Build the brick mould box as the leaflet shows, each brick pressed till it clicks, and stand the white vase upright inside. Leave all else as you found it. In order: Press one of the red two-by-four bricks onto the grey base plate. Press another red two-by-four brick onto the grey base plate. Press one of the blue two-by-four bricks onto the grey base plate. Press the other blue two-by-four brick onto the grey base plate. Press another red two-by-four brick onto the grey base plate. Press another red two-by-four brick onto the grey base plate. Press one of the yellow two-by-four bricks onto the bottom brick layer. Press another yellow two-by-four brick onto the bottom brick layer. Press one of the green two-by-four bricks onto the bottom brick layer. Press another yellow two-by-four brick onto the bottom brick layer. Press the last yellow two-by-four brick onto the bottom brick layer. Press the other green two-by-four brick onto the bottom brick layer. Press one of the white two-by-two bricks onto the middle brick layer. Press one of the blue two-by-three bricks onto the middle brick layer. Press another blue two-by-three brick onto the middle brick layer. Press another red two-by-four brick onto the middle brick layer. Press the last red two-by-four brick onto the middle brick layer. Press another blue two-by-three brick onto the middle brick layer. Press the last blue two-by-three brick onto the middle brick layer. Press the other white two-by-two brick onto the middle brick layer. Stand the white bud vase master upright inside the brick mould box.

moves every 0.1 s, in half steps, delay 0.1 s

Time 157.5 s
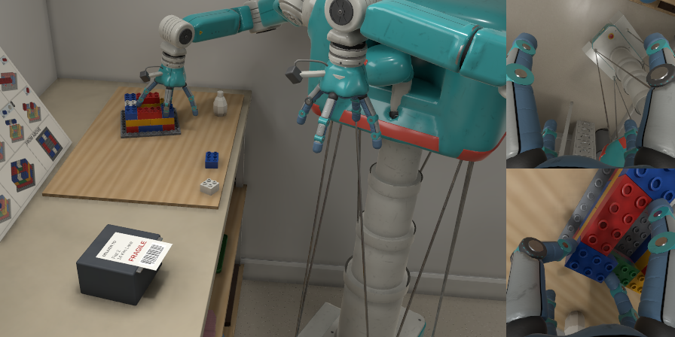C531 R447661602485599500498500600045t500472622i576500622m500531622r424500622e510609650 L539607470500600500417500556126t500573623i573500623m500427623r427500623e599562431

R510446488t500501499
R534456453501494492500t500496500i504500498m500503500r496500498
R558478418501488484500t500494501i511500493m500504501r488500493
R570496404502484479500t500493501i512500493m500504501r485500491
R572508402502482479500t500495501i513500492m500503501r486500491
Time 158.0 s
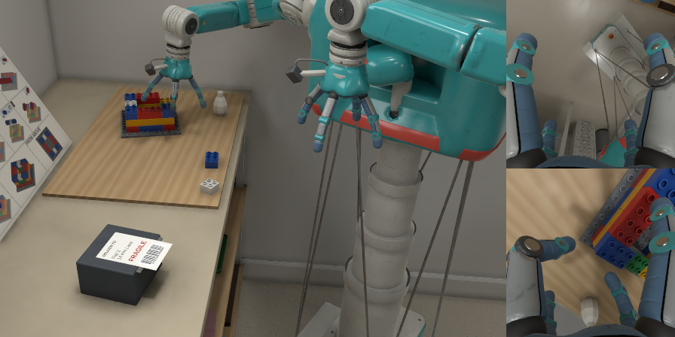C531 R455653592491600499494500600051t500469622i579500620m500533622r421500620e504606649 L539606470500600500417500556126t500573623i573500623m500427623r427500623e599562431

R570516402502482479500i511500492r490500492e417492456
R568520404502482477500i508500494r493500494e410492443
R564524413502484479500i504500496m500501500e423514437
R557524423503488485500e439532434
R543522444503492491500i503500497r498500499
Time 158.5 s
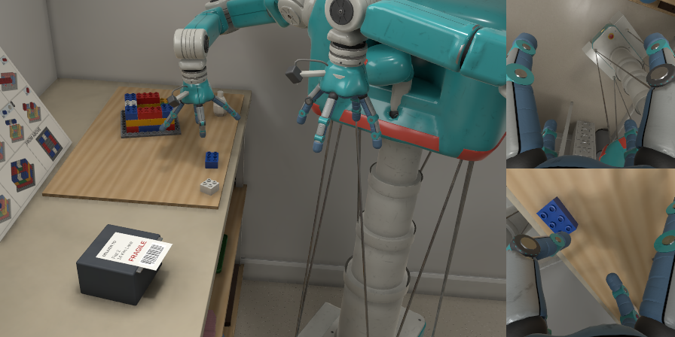C531 R474658566510599503477500597058t500464623i593500611m500536623r406500610e483607636 L539607470500600500417500556126t500573623i573500623m500427623r427500623e599562431

R526520465499496494500
R513514483
hold
hold
hold
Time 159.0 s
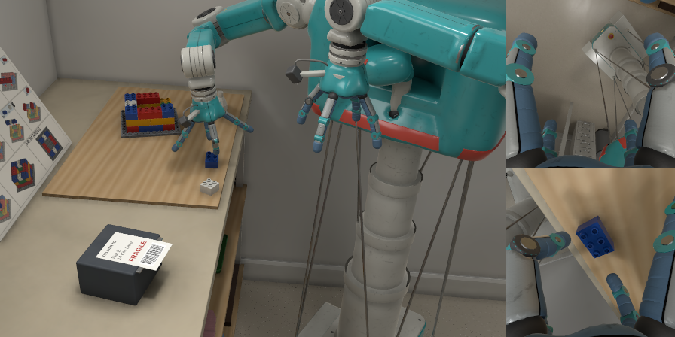C531 R481662557515599504474500596059t500464623i593500611m500536623r404500608e477613627 L539606470500600500417500556126t500573623i573500623m500427623r427500623e599562431

R498514500
R496530501500502498500
R498538500
R500536500t500503500m500496500
R500524502t500504500m500495500
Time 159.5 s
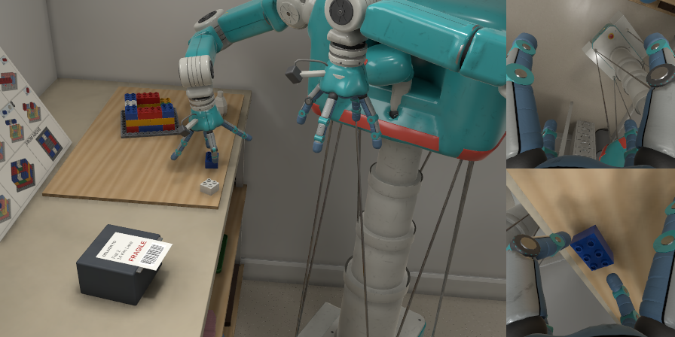C531 R480670557516599504475501597058t500464623i593500611m500536623r404500608e479616627 L539607470500600500417500556126t500573623i573500623m500427623r427500623e599562431

R500512502t500504500m500495500
Rt500504500m500495500
Rt500504500m500495500
Rt500504500m500495500
Rt500500501m500499500
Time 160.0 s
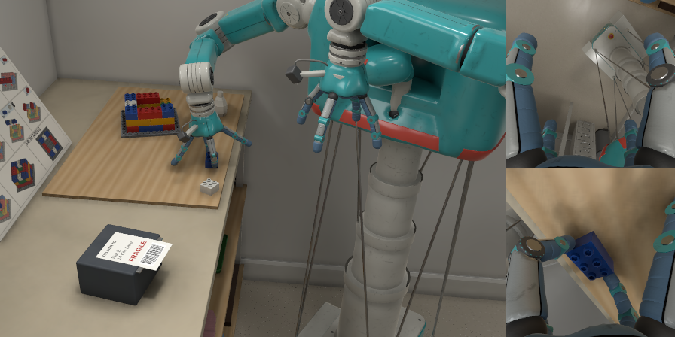C531 R480672557516599504475501597047t500470623i593500611m500530623r404500608e480616627 L539607470500600500417500556126t500573623i573500623m500427623r427500623e599562431

Rt500511496i502500499m500482493r501500501
R500494502t500523489i499500501m500467482r504500503
R499476506t500531483i496500503m500459473r506500505
R494456513500506500500i494500504m500461474
R484448533500528500500i495500504m500460474r505500504e516472534
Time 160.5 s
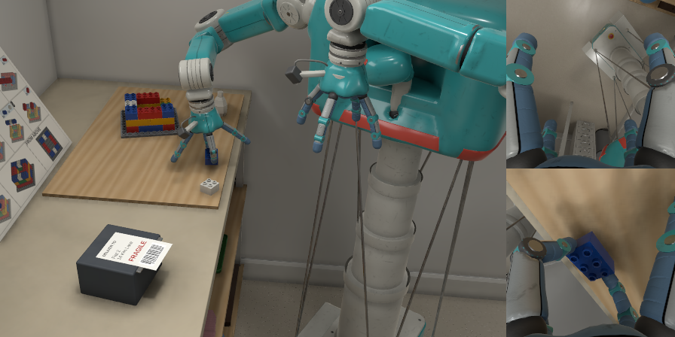C531 R480667558516599503476501597042t500472622i590500613m500527622r408500613e479613629 L539607470500600500417500556126t500573623i573500623m500427623r427500623e599562431

R475446553500554500500i494500504r505500504e542474553
R472448560500568500500i494500504r506500504e555480557
R470450560500576500500r506500504
R470454558500580500500i495500503
R472458558500580500500i495500503r504500502
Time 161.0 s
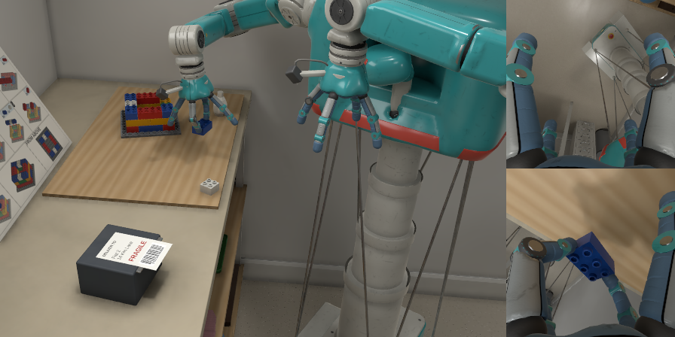C531 R472655572516599494532501595042t500472622i584500618m500527622r415500618e490609640 L539606470500600500417500556126t500573623i573500623m500427623r427500623e599562431

R473464556502580500500
R473470554502582500500r503500502
R473480554502582500500r504500502
R475492553500582500500
R475498551500584502500r502500501
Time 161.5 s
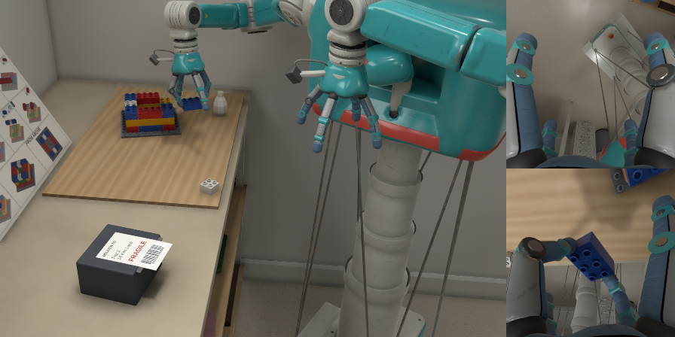C531 R464647588506599484593500538042t500472622i579500621m500527622r421500621e508610649 L539607470500600500417500556126t500573623i573500623m500427623r427500623e599562431

R475498551502584502500r502500501
R473498554502584500500e535520500
R473500554500584500500
R473502554500582500500
R472502556502582500500
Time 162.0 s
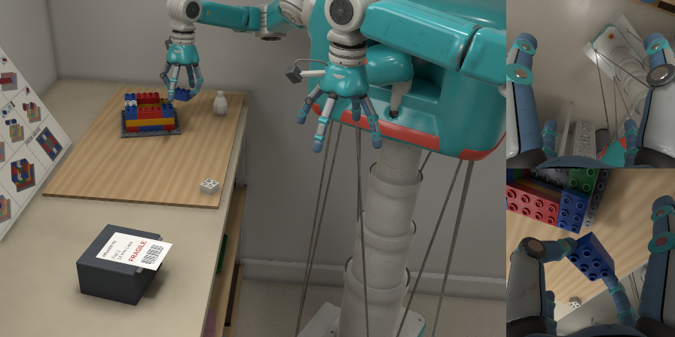C531 R456648603493599485592500460042t500472622i579500621m500527622r423500621e518615649 L539606470500600500417500556126t500573623i573500623m500427623r427500623e599562431

R470502556502582500500
R470506558500582500500
R469514563500576500500
R469522563500566500500
R477534543500540500500
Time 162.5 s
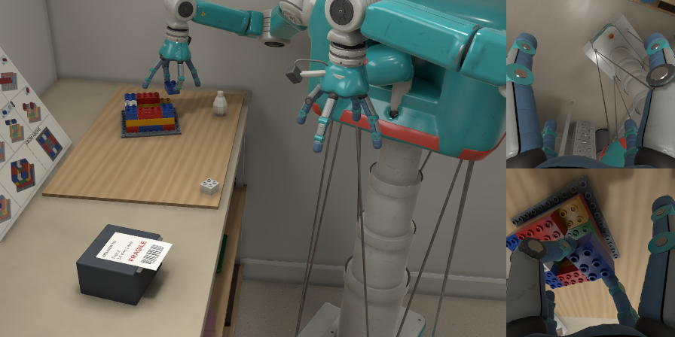C531 R448650618486599492546500411042t500472622i579500621m500527622r423500622e520618648 L539606470500600500417500556126t500573623i573500623m500427623r427500623e599562431

R489542520
R497530507
R500512502
hold
hold
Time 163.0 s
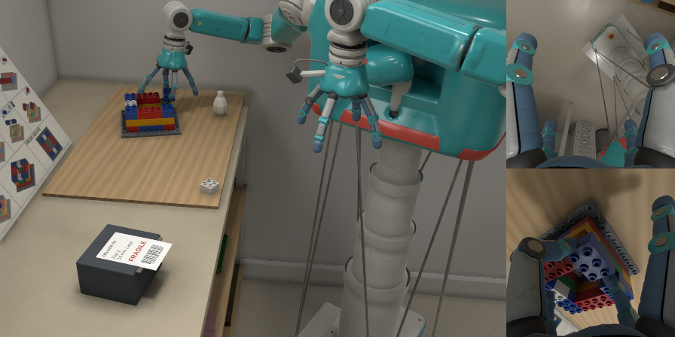C531 R446658623485599494536500407042t500472622i579500621m500527622r423500622e521621646 L539606470500600500417500556126t500573623i573500623m500427623r427500623e599562431

R500498500
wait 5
R500498498
hold
hold
hold
R492500501502498502500
R486502501
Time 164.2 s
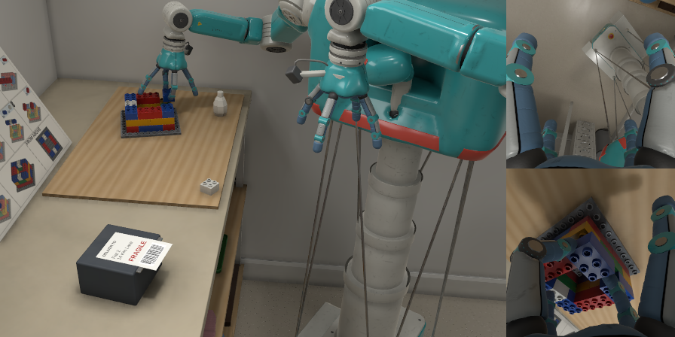C531 R446658622485599494536500407042t500472622i579500621m500527622r423500622e521621646 L539606470500600500417500556126t500573623i573500623m500427623r427500623e599562431

R488508500502498502500
R496512501
R500510502
R500508502
hold
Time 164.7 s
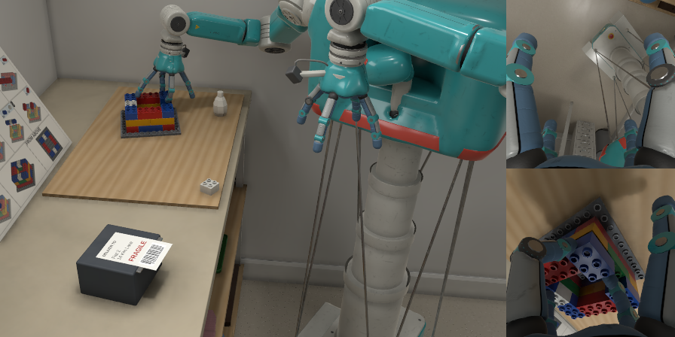C531 R443660623484599495537502407042t500472622i579500621m500527622r423500622e519622645 L540606470500600500417500556126t500573623i573500623m500427623r427500623e599562431

hold
R502512502
R502518500
R502522500
R500522502
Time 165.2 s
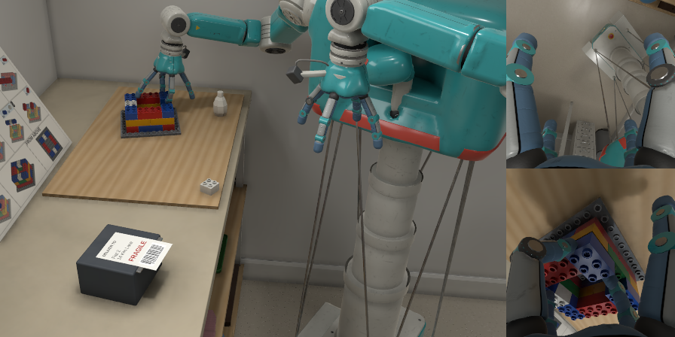C531 R443661623484599496537502407041t500473622i579500621m500527622r423500622e520622645 L540606470500600500417500556126t500573623i573500623m500427623r427500623e599562431

R500520502
hold
hold
R502510502t500515494m500477491
R502500502t500499500m500499500
R500498502t500499500m500501500
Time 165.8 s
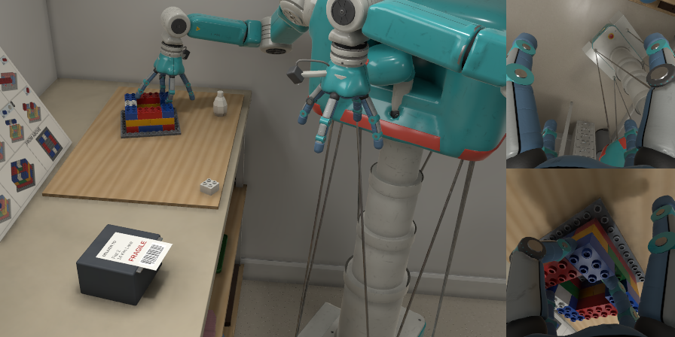C531 R443661622483598496537502407042t500472622i579500621m500527622r423500622e520622645 L540607470500600500417500556126t500573623i573500623m500427623r427500623e599562431

R500492502t500498500m500502500
R502468500
R504444489500496500500e489488506
R516446452500480498500i503500498m500501500r497500498
R527460414502460498500t500499501i509500494m500502501r489500494e477476508
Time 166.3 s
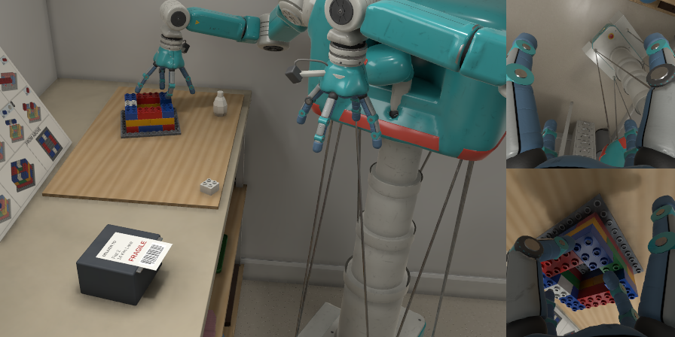C531 R444655622484599495538502408047t500469622i579500621m500530622r423500622e518620646 L539606470500600500417500556126t500573623i573500623m500427623r427500623e599562431

R532474399502446498500t500498501i510500493m500503501r486500491e470462514
R535486400501440496500t500502501i515500489m500498501r484500488e462470505
R535492402503436495500t500504501i511500492m500496501
R534496404503432495500
R534502406503432495500t500507498i501500499m500489497r495500496e437474489
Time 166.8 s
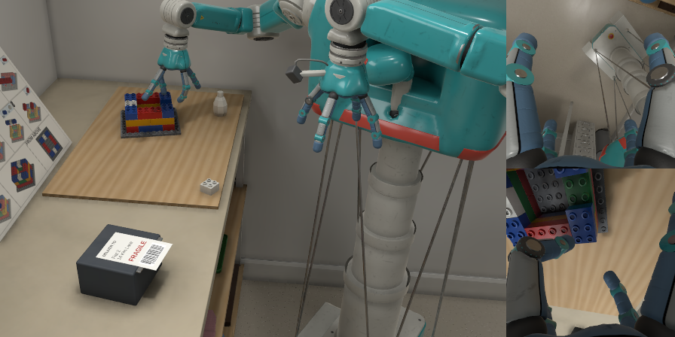C531 R452649596491599492578502437047t500470623i594500611m500530623r409500613e509613647 L539606470500600500417500556126t500573623i573500623m500427623r427500623e599562431

R534504408504432497500t500501500i500500499m500499500r498500498e428460487
R534508408504430499500r498500498e424470473
R534510408504430499500r497500497e419482458
R536510408504430499500i501500499
R537510410504430499500i501500500
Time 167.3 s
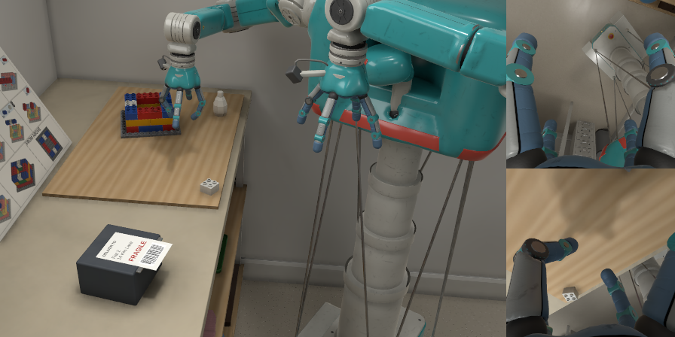C531 R462651570499600493600501499040t500473623i595500609m500527623r406500610e488606640 L539607470500600500417500556126t500573623i573500623m500427623r427500623e599562431

R539512410504432499500
R540514409504434501500
R540518407504436501500e439532397
R542520407504438501500e453552389
R543524411502444502500e470556392
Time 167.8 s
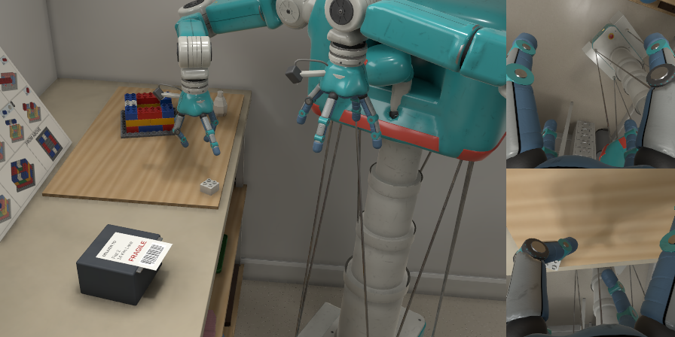C531 R473656545501600498580500560041t500473623i597500608m500527623r404500608e467607617 L539606470500600500417500556126t500573623i573500623m500427623r427500623e599562431

R538524420500454502500e478540402
R528524442500474502500e483516430
R518522464500490500500e492512457
R509512484e499508482
Re501504496
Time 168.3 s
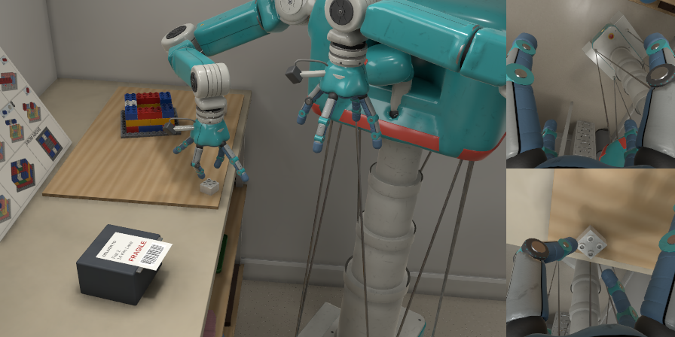C531 R481663526500600501555500583041t500473623i596500609m500527623r404500608e461616595 L539607470500600500417500556126t500573623i573500623m500427623r427500623e599562431

hold
hold
hold
hold
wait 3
R497510507
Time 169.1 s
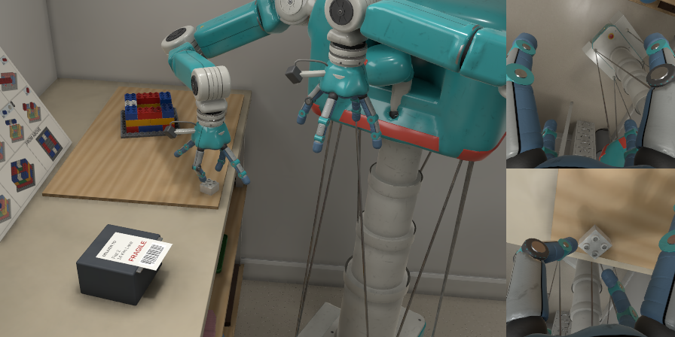C531 R482663525500600500555500583041t500473623i596500609m500527623r404500608e461617594 L539607470500600500417500556126t500573623i573500623m500427623r427500623e599562431

R494522511500500498500
R497532509
R501534504t500505500m500495500
R500524500
R500512500t500506500m500494500
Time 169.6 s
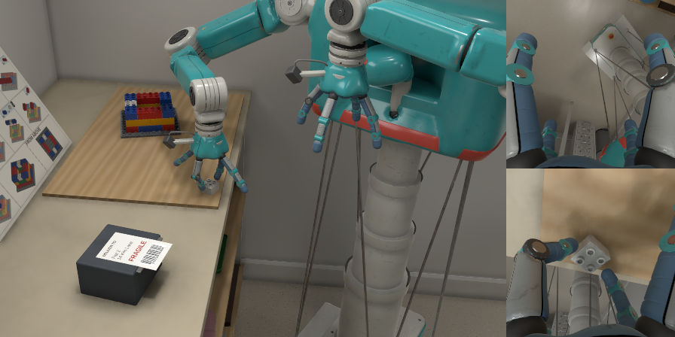C531 R481671527501600500555499583035t500476623i596500609m500525623r404500608e463619597 L539607470500600500417500556126t500573623i573500623m500427623r427500623e599562431

Rt500506500m500494500
Rt500506500m500494500
Rt500501499m500498499
R500494502t500512494i499500501m500482491r502500502
R497478509t500523486i496500503m500468478r505500504
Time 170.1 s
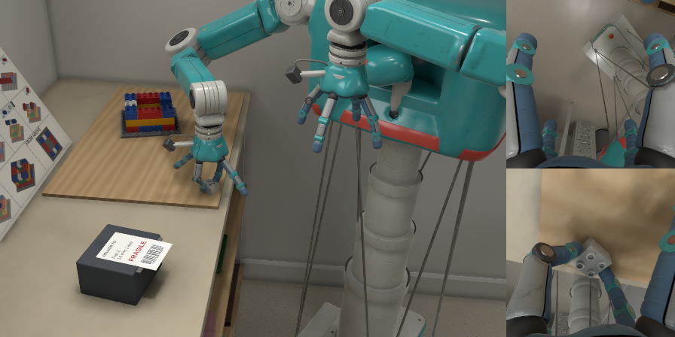C531 R481672527501600500555499583029t500479624i596500609m500522624r404500608e463619597 L539607470500600500417500556126t500573623i573500623m500427623r427500623e599562431

R489460518498502500500t500529479i494500505m500460468
R472452546498510500500t500529480m500462470r505500504
R456452573500518500500i495500504r505500504
R448454593500524500500t500527482i495500504r505500504
R446458597500528500500i494500504m500461470r506500504
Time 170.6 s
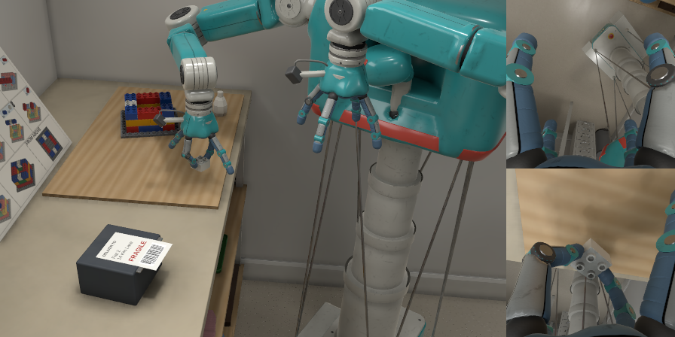C531 R472660542501600499565500576025t500482622i589500615m500520622r411500614e463601614 L539607470500600500417500556126t500573623i573500623m500427623r427500623e599562431

R453464590500528500500i494500504r506500504
R461472578500524502500i496500502r506500504e541440572
R464474580500524502500i496500502r506500503e560500574
R459474597500530500500i496500502r506500503e578518583
R455472610502534500500i495500503e583516578
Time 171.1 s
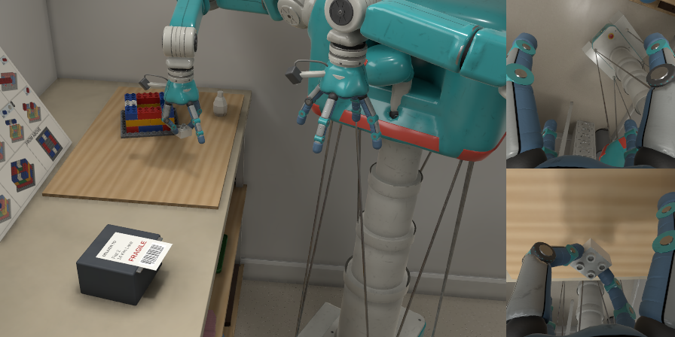C531 R460653565500600498582501557025t500482622i582500619m500520622r420500620e477589636 L539607470500600500417500556126t500573623i573500623m500427623r427500623e599562431

R457472611502534502500i495500503r505500502e581512565
R461476611502532502500e577512553
R463484612502530502500e577530543
R468492614500530502500e571532532
R472504613500528502500e567542522
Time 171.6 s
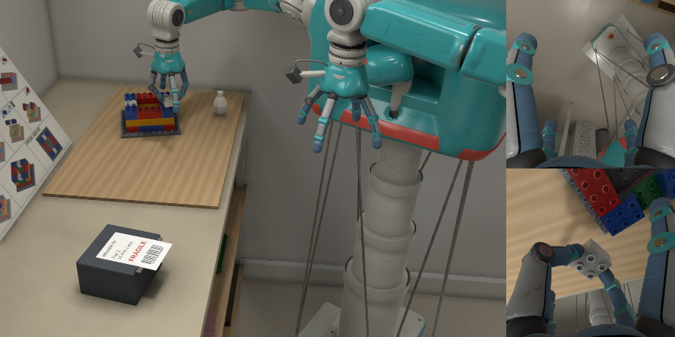C531 R450648593499600499595501532025t500482622i577500622m500520622r424500621e494593648 L539607470500600500417500556126t500573623i573500623m500427623r427500623e599562431

R477516600502520500500e551542511
R484524570502510500500
R491524540
R497516517500502502500
R500506502
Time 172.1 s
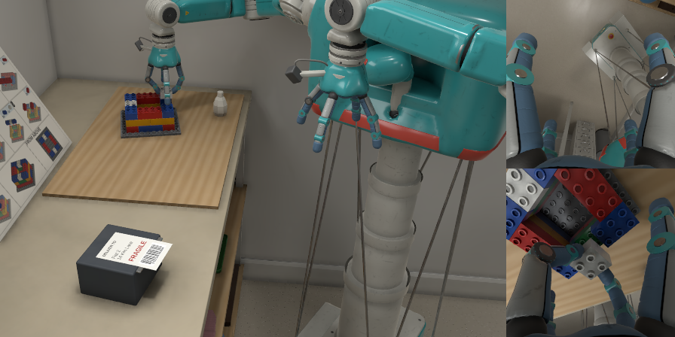C531 R445653613499600500598501520025t500482622i577500622m500520622r425500621e506601652 L539606470500600500417500556126t500573623i573500623m500427623r427500623e599562431

hold
hold
hold
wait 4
R501504496518500501500
R501510492533498502500
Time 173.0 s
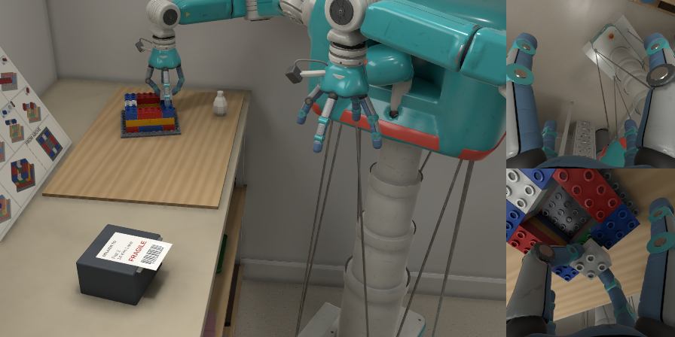C531 R445653613498600500598502519025t500482622i577500622m500520622r425500621e507601652 L539606470500600500417500556126t500573623i573500623m500427623r427500623e599562431

R499510494523498502500
R502510498
R504506497
R502502498498500500500
R498506500483500497500
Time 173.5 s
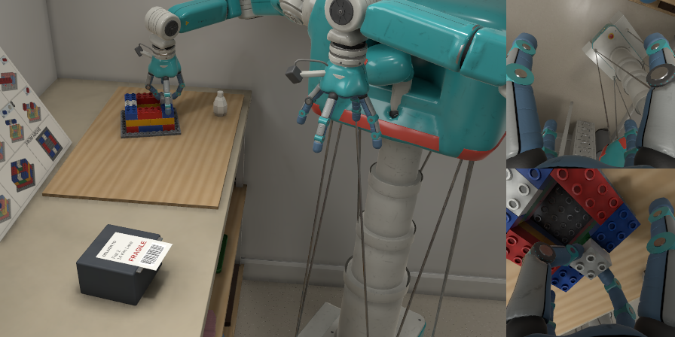C531 R445656612497599515598500520025t500482622i577500622m500520622r425500621e502599650 L539606470500600500417500556126t500573623i573500623m500427623r427500623e599562431

R499514506470500493500
R501516508477500496500
R501514504
R500512502
R500510502
